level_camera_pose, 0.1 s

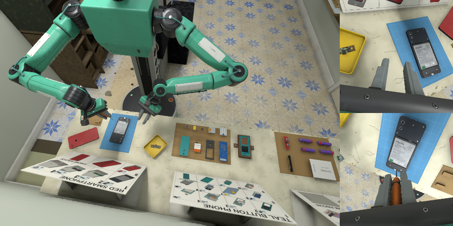R -333 768 408, 28 96 8, -92 29 -27, 15. L -161 812 406, -50 73 -47, -78 -14 61, 26. Base. Camera 1751, -1 88 48, 100 2 0
R417692352528596508408529473015 L460703351450573453422486561026 B500500500

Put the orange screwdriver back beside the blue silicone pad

R417692352529595508409530473000 L451701353434560456437486576026
